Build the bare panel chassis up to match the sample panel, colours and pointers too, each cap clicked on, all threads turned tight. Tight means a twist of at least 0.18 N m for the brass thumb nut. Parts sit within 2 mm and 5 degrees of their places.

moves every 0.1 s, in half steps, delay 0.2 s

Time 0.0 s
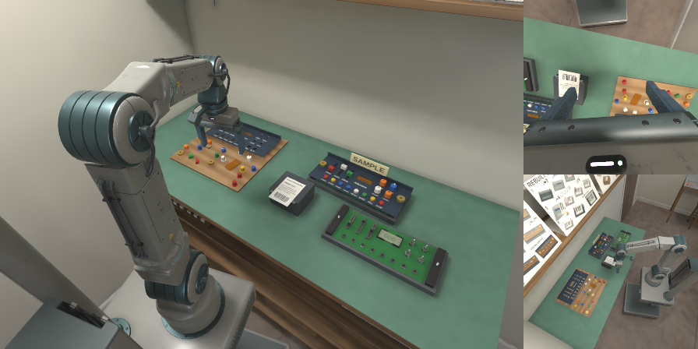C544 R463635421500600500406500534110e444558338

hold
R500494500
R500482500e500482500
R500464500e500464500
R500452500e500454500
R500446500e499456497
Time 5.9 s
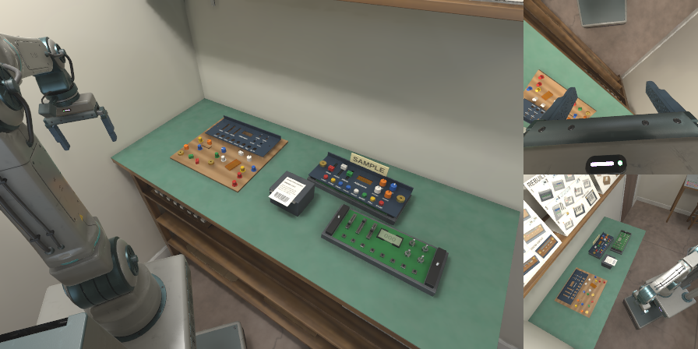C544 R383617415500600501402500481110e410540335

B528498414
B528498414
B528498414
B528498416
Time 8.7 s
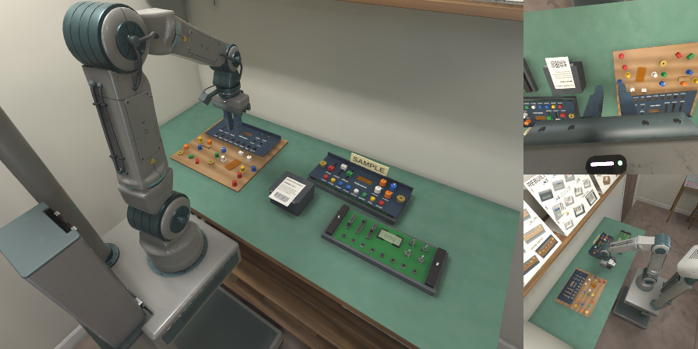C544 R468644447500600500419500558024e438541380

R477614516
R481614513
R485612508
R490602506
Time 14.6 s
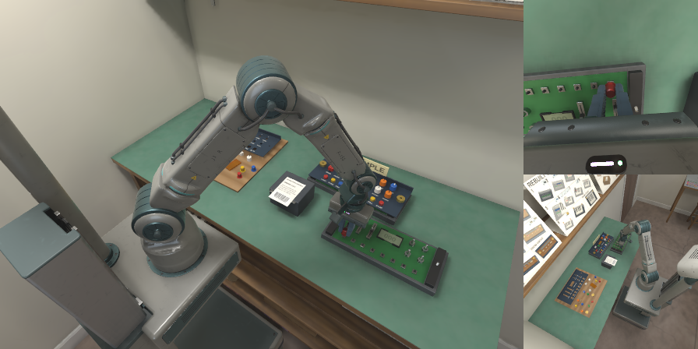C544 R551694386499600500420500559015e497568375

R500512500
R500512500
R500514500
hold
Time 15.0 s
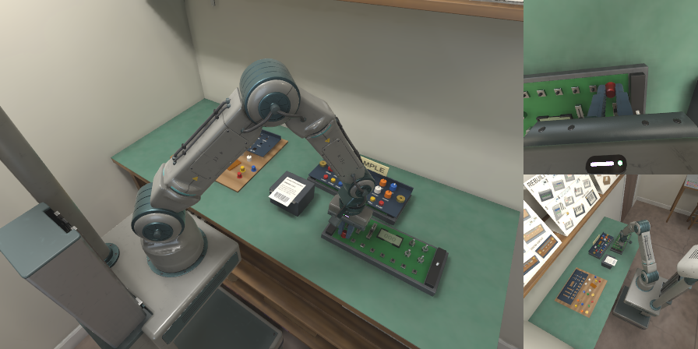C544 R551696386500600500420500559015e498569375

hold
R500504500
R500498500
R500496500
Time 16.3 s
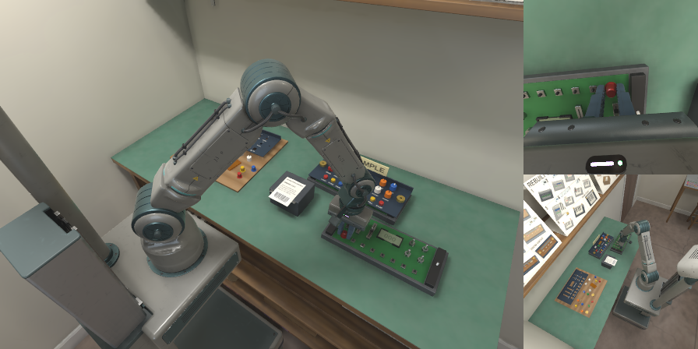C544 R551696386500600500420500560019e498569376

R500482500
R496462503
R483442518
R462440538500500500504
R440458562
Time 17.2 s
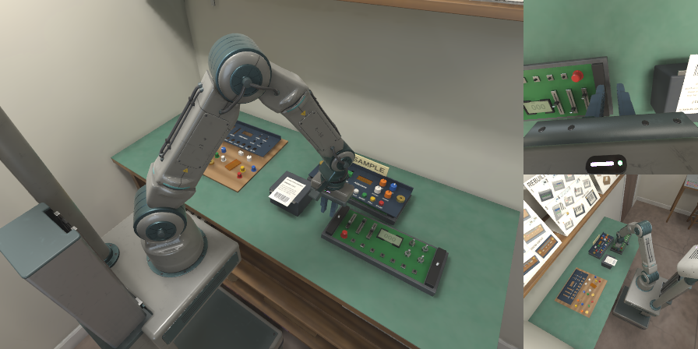C544 R535684403500600500420500560019e483557383

R413500587
R414500588
R414500588
R413498587
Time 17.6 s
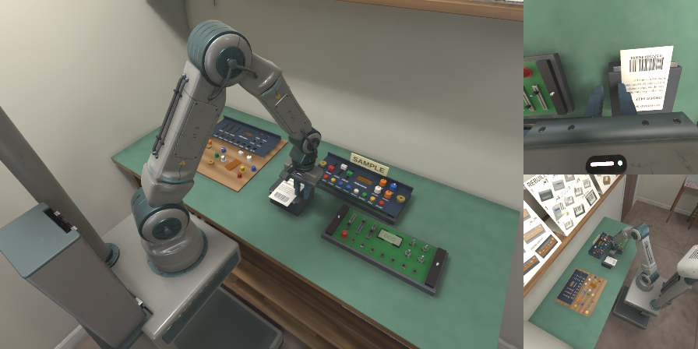C544 R516684422500600500420500560023e474555393

R413498587
R413500587
R414502588
R414500588
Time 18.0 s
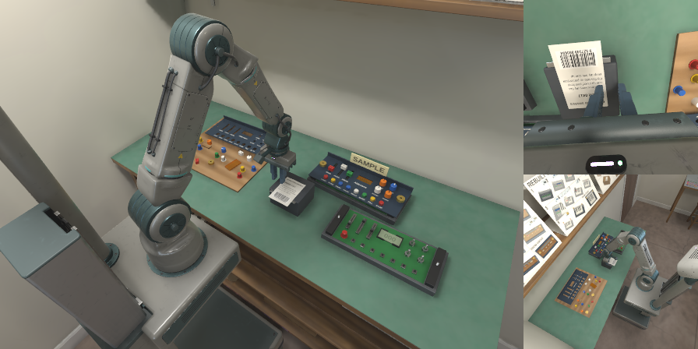C544 R498684441500600500420500560023e465554402

R413500587
R413500587
R415504586
R428520572
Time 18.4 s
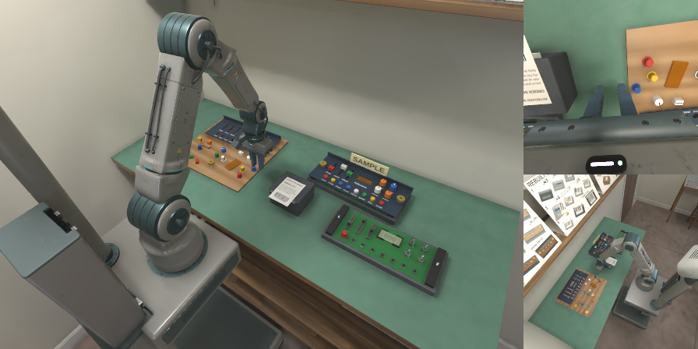C544 R479684459500600500420500560023e456556411

R446538554
R469546532
R488540512
R497522501
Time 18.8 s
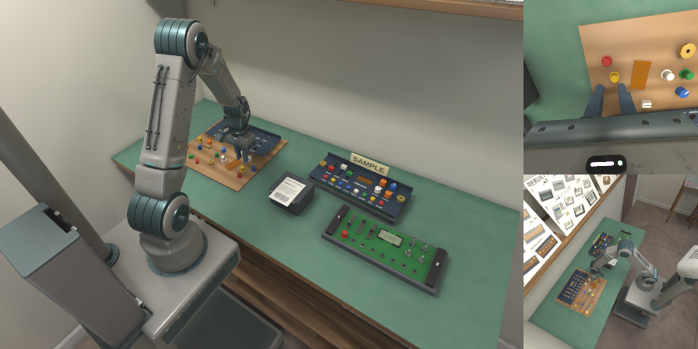C544 R467691472500600500420500560023e452562422

hold
hold
hold
R503518499
R503538499
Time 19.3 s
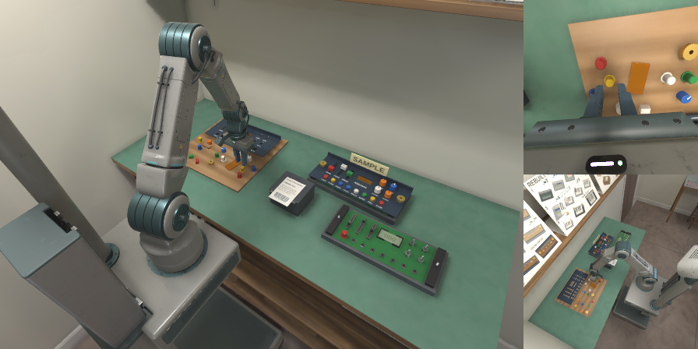C544 R467693472500600500420500560023e452563424

R503544499
R501538498
R501522498
hold
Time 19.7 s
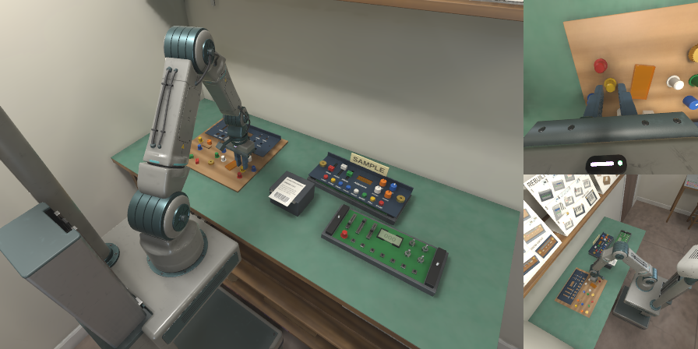C544 R468700472500600500420500560023e454568428

R500500500
R501500498500500500477
hold
R500500500
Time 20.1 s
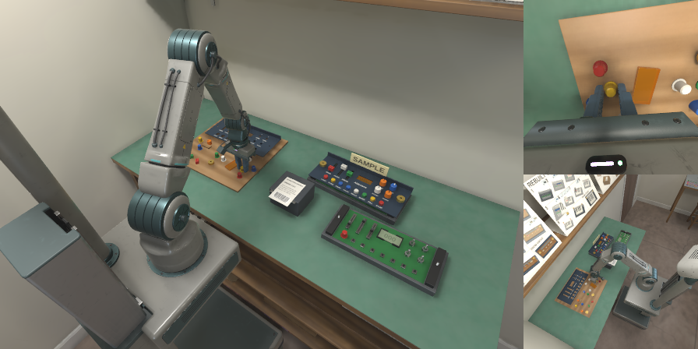C544 R468702472500600500420500560023e454569429

hold
hold
hold
R500480500
R501456498
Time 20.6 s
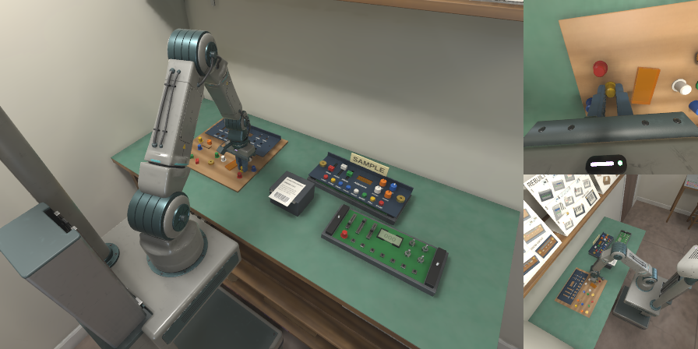C544 R468702472500600500420500560015e454569429

R508426493
R520412481
R549430452
R575462425
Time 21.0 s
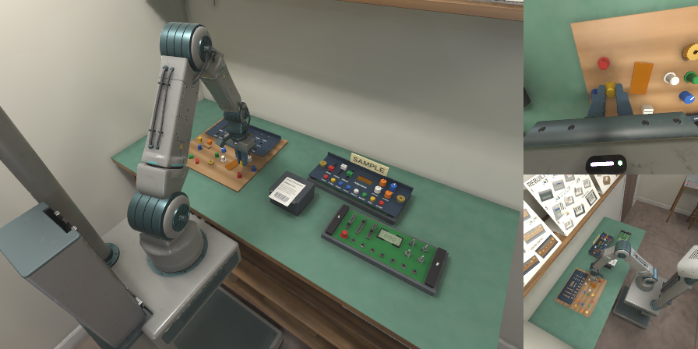C544 R469689470500600501420500559015e452560420

R591488410
R592498408
R592500408
R592500408
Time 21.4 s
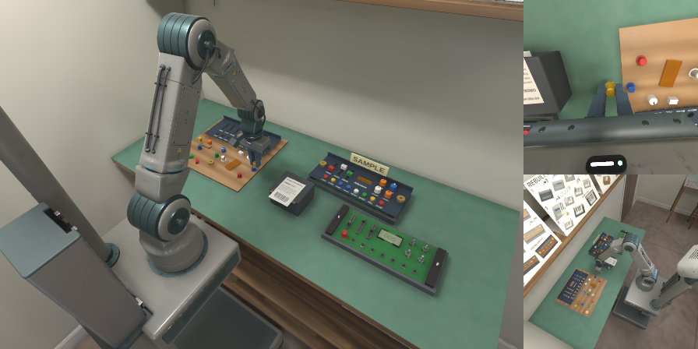C544 R487684452499600500420499560015e460555408

R594500407
R594500407
R592500408
R592500408
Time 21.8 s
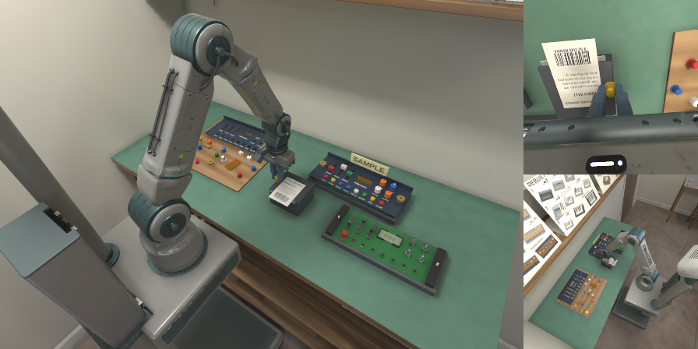C544 R506684433499600500420499559015e469554398

R594500409
R594500409500498500500
R592500408
R593500406
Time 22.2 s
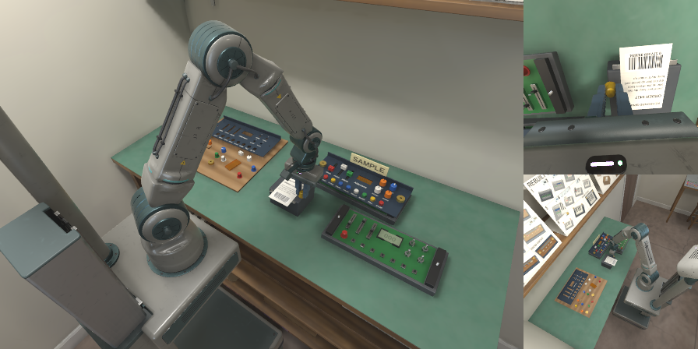C544 R526684413499600500419499559015e479556388

R592500408
R591502410
R586506416
R574510427
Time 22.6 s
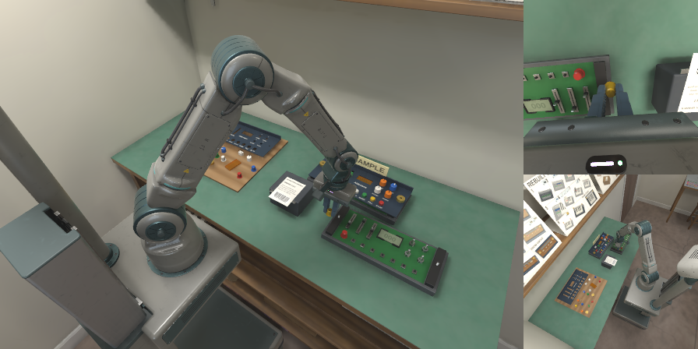C544 R545684394499600500419499559015e489561378

R550520450
R526526473
R509520491
hold
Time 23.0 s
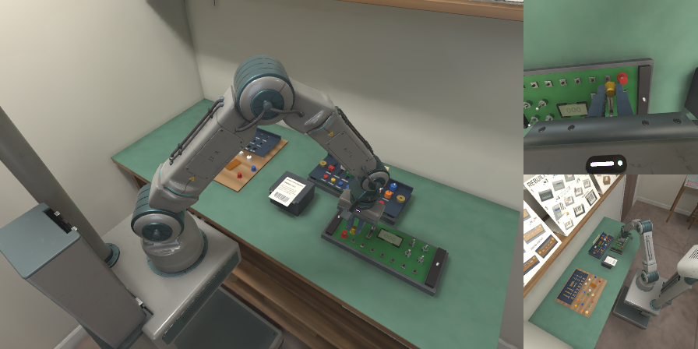C544 R557688382499600500419499559015e497567373

R500500500501500498500
hold
hold
hold
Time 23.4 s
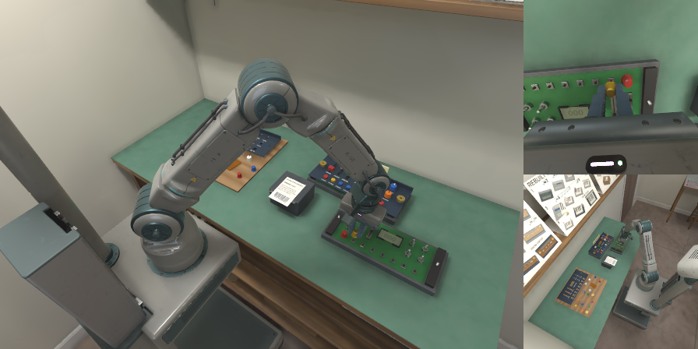C544 R557689382500600500419500559015e497567372

R499510502
R501522503
R501528503
R502524501
R500518500
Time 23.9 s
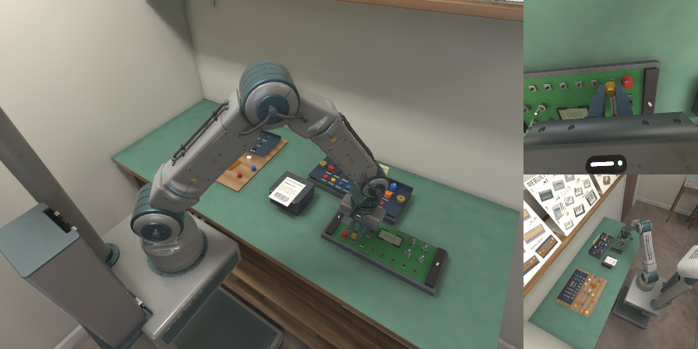C544 R557692382500600500419500559015e499569373

R500514500
R500512500
R500512500
R500512500
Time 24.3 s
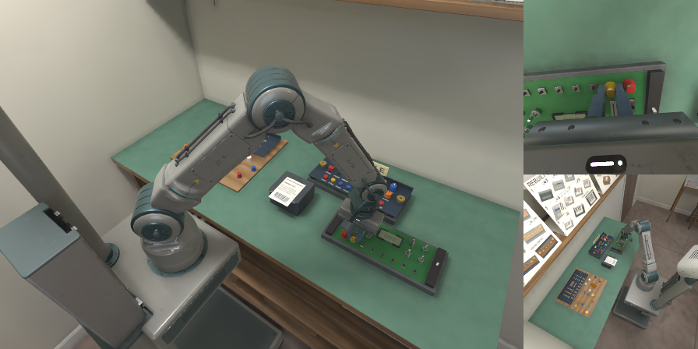C544 R557696382500600500419500559015e501571373

R500512500
R500514500
R500510500
R500504500
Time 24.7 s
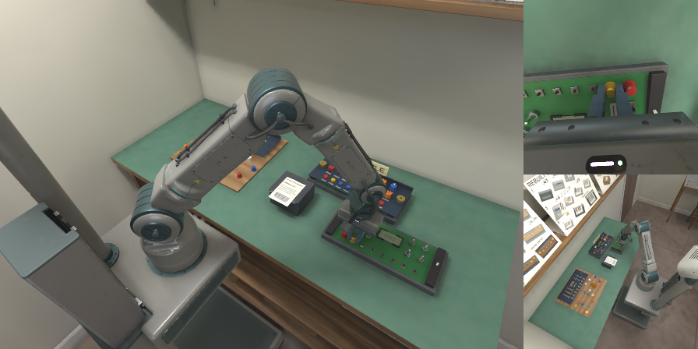C544 R557697382500600500419500559015e501571373

R500496500
R500494500
hold
hold
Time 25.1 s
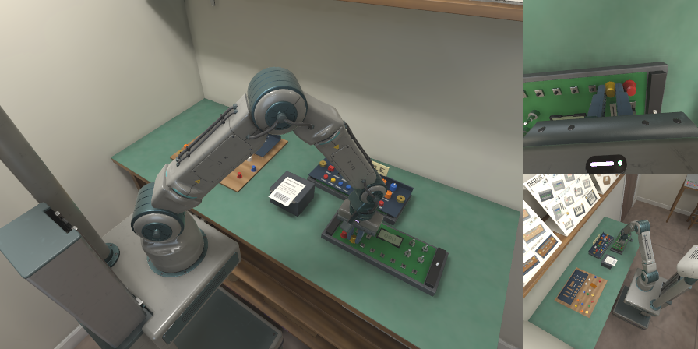C544 R557697382500600500419500559015e501571373

R500496500500500500510
R500498500500500500504
R498500499
hold
hold
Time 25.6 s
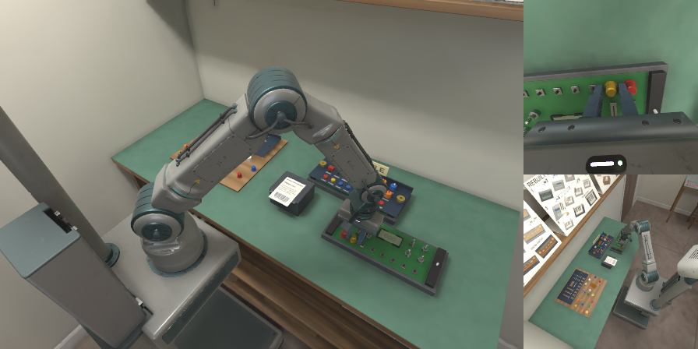C544 R557696382500600500419500559019e501571373

R500502500
hold
hold
hold
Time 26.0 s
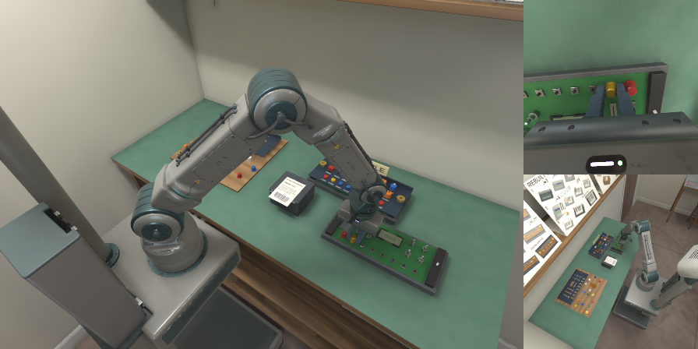C544 R557697382500600500419500559019e501571373

R500480500
R496460503
R483442518
R467438537500500500504
R446456563
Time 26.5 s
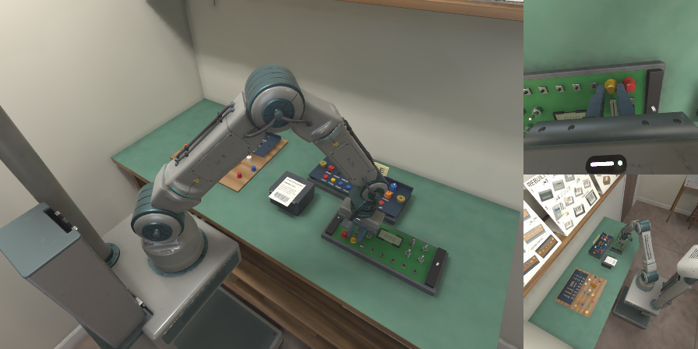C544 R557691382500600500419500559019e497567373

R426482582
R417498591
R418500594
R419500592
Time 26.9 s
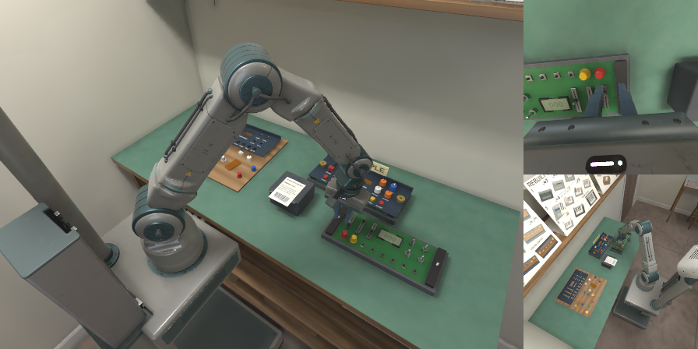C544 R544684397500600500419500559023e487560381

R417500591
R417500591
R417500591
R417500591
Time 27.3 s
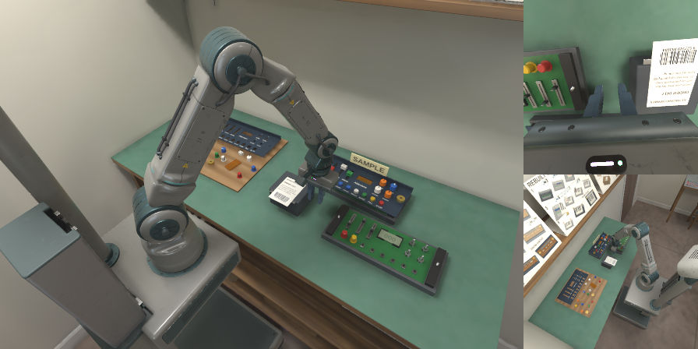C544 R527684417500600500419500559023e478556391

R418498594
R418500594
R419500592
R418500590
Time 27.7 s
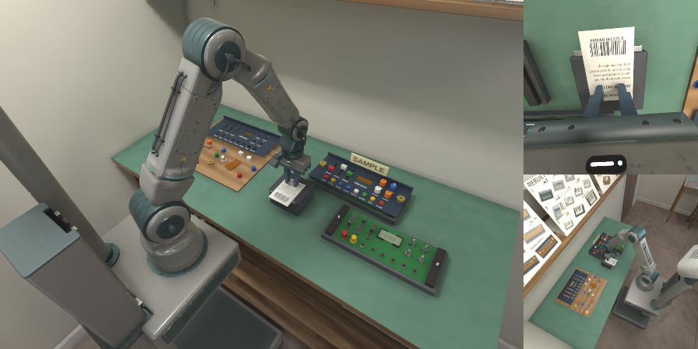C544 R509684437500600500419500559023e469556401

R417500591500500500500
R419500592
R420504591
R431522576
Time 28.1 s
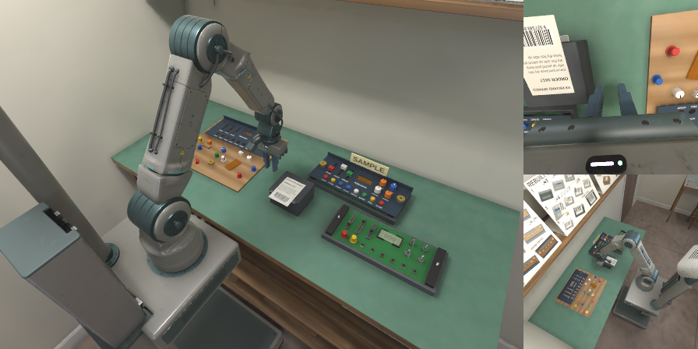C544 R492684456500600500419500559023e461558411

R449540558
R471544533
R490538513
R499522502
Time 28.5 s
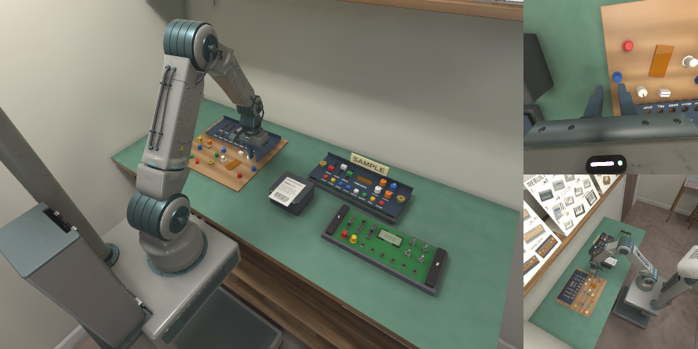C544 R479689471500600500419500559023e457563422

hold
hold
hold
R501518498
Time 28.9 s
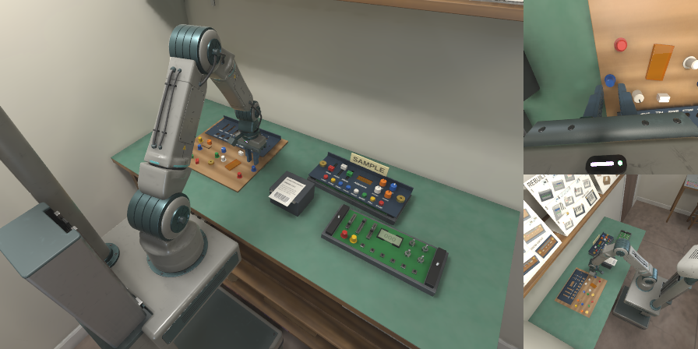C544 R478693472500600500419500559023e458565423

R501538498
R501544498
R502538501
R500522500500500500500
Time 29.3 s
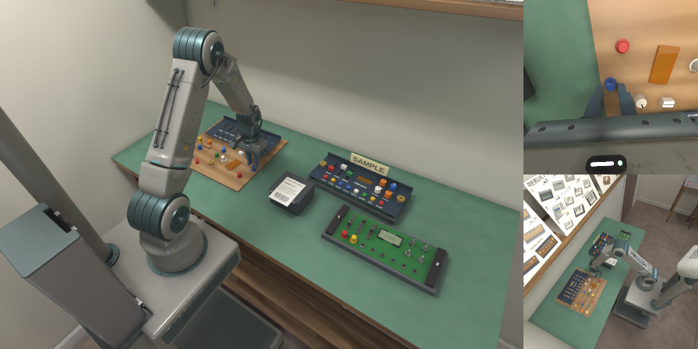C544 R479700472500600500419500559023e459568426

hold
hold
R501500498500500500477
hold
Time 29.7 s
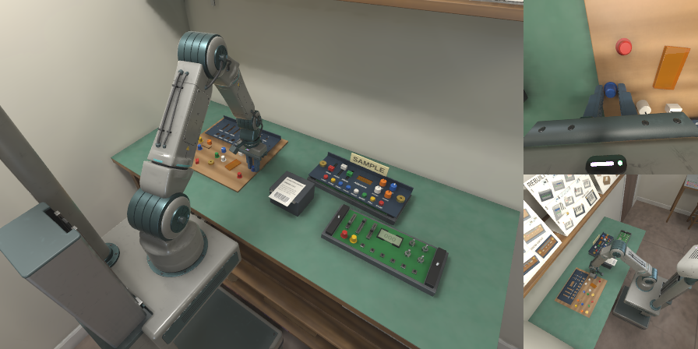C544 R479702472500600500419500559023e460570428

R500500500
hold
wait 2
R500478500
R503454499
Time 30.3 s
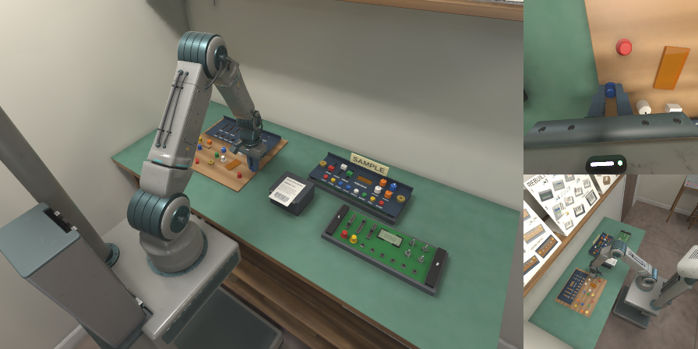C544 R479702472500600500419500559015e460570428

R508426493
R518414480
R545432451
R571462420
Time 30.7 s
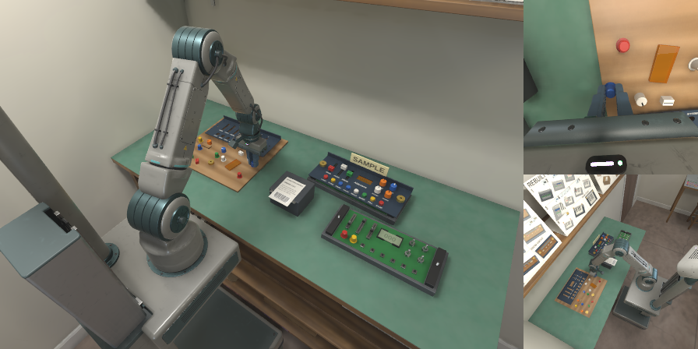C544 R480691471500600500419500559015e458562420

R586486406
R587496404
R587500404
R587500404
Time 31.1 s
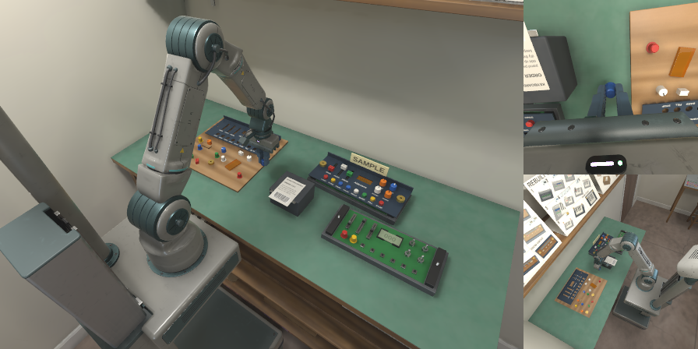C544 R495684454500600500419500559015e465557407

R588500402
R588500402
R589500405
R589500405
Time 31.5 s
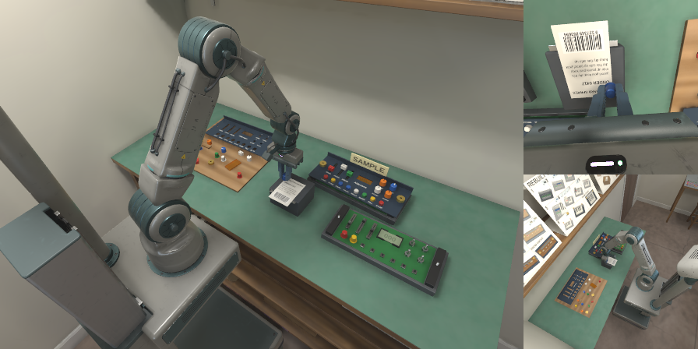C544 R513684433500600500419500559015e474556397

R587500404
R588500402
R588500402
R587500404
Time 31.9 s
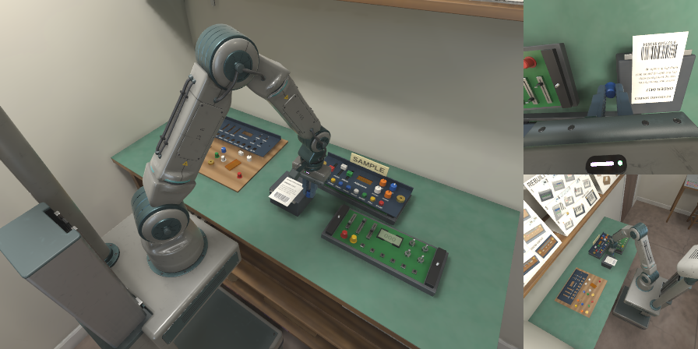C544 R531684413500600500419500559015e483558387

R587502404
R586502406
R581506412
R569512424
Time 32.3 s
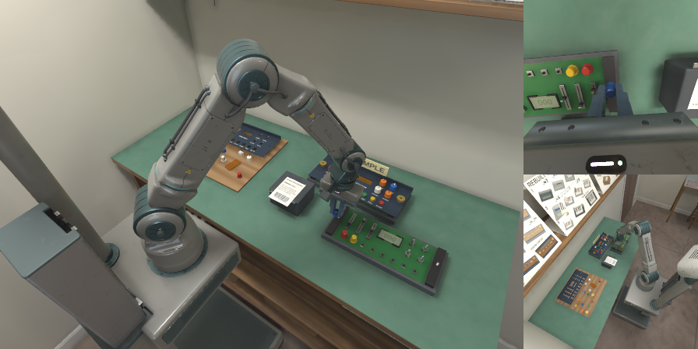C544 R550684392500600500419500559015e492563377

R546522449
R524526472
R509518491
hold
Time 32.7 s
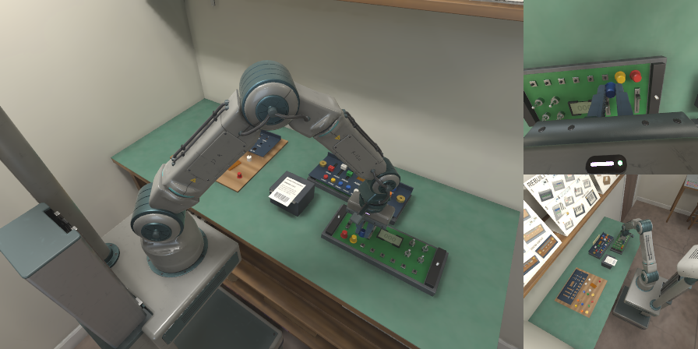C544 R563687378500600500419500559015e500569371

R500500500
hold
hold
R499510502
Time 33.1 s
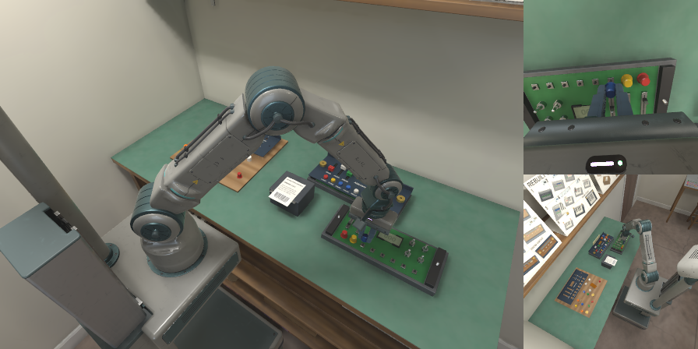C544 R563689377500600499419500559015e500570371

R499522502
R500528500
R500526500
R500520500
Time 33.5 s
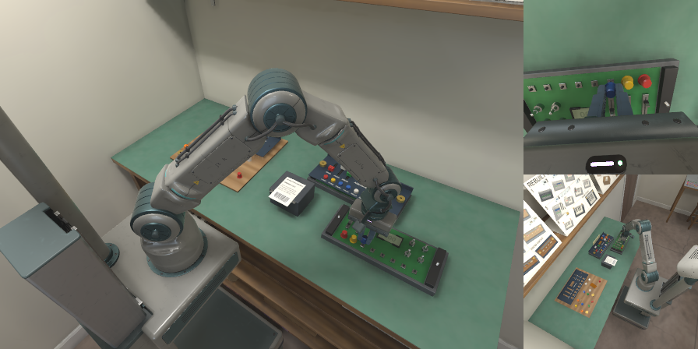C544 R563693377500600499419500559015e502572371

R500512500
R500510500
R500512500
R500514500
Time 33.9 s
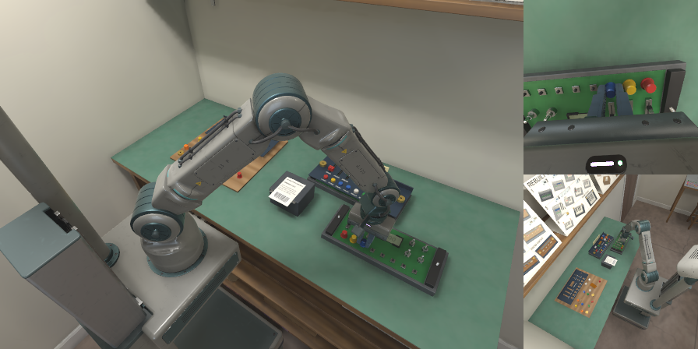C544 R563696377500600499419500559015e503574371

R500512500
R500512500
hold
R500504500
